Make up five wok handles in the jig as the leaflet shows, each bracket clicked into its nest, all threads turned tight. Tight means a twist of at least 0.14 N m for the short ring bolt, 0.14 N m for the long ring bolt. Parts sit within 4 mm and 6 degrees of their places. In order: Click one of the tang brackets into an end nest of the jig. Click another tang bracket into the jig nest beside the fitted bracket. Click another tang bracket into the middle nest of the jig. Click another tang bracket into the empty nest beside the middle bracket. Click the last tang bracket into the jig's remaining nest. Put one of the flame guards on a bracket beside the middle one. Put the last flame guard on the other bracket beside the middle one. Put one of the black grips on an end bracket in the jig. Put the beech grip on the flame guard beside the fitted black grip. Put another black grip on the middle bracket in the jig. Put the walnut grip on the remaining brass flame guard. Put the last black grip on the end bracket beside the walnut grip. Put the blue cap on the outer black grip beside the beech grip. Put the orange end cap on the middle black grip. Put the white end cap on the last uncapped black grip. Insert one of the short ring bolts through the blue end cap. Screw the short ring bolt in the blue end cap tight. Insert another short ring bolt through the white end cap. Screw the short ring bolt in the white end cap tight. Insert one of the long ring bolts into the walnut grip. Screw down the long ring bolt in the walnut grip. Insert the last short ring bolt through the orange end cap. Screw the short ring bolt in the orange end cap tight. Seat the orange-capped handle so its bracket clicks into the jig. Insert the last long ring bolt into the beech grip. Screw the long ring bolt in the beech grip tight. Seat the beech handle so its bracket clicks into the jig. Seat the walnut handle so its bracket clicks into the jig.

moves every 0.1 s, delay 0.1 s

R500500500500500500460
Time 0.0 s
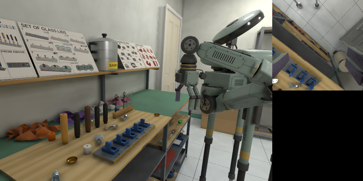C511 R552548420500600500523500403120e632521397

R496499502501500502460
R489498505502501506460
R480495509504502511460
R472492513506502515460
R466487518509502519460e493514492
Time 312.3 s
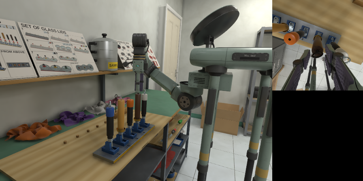C511 R503540466500600500495500600035e522519544

R501499500500446500500e502498501
R500500500500445500500e499501500
R500500500500445500500e499502500
R500500500500445500500e501500500
R500500500500446500500e503498501
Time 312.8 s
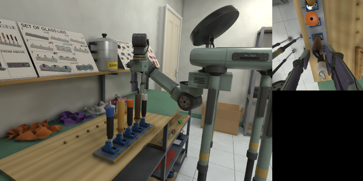C511 R503540466500600500417500555035e522519544

R500500500500446500500e503497501
R500500500500445500500e498502500
R500500500500445500500e497503499
R500500500500445500500e500500500
R500500500500446500500e502498501
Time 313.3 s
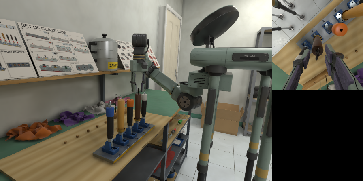C511 R503540466500600500410500456035e522520544

R500500500500445500500e499501500
R500500500500444500500e498502499
R500500500500445500500e500500500
R500500500500445500500e501498500
R500500500500446500500e502497500
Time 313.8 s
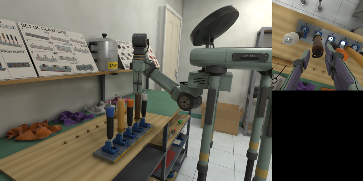C511 R503540466500600500493500400035e522520544

R500500500500445500500e502498500
R500500500500445500500e494507498
R500500500500450500500e491509497
R499500500500468500500
R500500500500489500500e499501499
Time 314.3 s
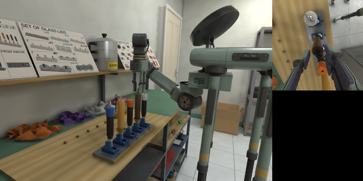C511 R503540465500600500581500441035e520521543

hold
hold
R500500500500500500474
hold
hold
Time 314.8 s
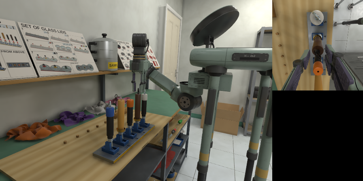C511 R503539465500600500586500450032e520522543

hold
hold
hold
hold
hold
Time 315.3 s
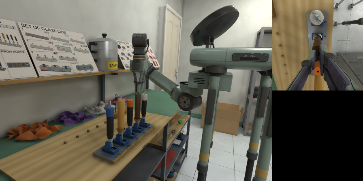C511 R503540465500600500586500450008e520522543

R500500500500504500500
R500500500500522500500
R500500500501541500500e524475507
R500500500500549500500
R500500500500550500500e523478504
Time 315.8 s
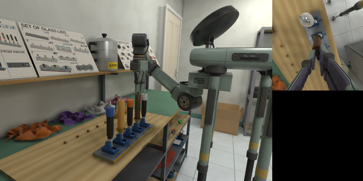C511 R503540465500600500558500418008e525516544

R500500501500550500500e509491501
R500500501500552500500e505496501
R500500500500551500500e502499501
R500500500500551500500e498502500
R500500500500552500500e499501500
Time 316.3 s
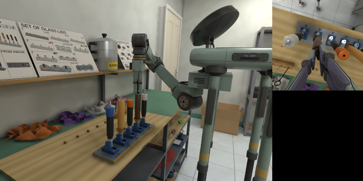C511 R503540466500600500467500406008e531510545

R500500500500552500500e500500500
R500500500500552500500e500501500
R500500500500552500500e501499500
R500500500500552500500e500500500
R500500500500550500500e497502500
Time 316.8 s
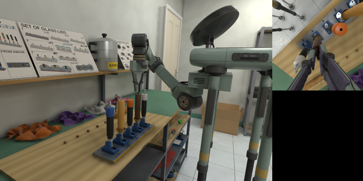C511 R503540466500600500403500475008e531510545

R500500500500552500500e501499500
R500500500500552500500e502498500
R500500500500552500500e502499500
R500500500500551500500e501499500
R500500500500551500500e499501500
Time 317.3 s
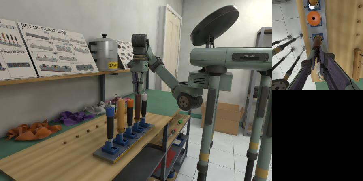C511 R503540466500600500425500567008e532510545

R500500500500551500500e497503500
R500500500500552500500e499500499
R500500500500551500500e500499499
R500500500501551500500e497502499
R500500500500552500500e500499499
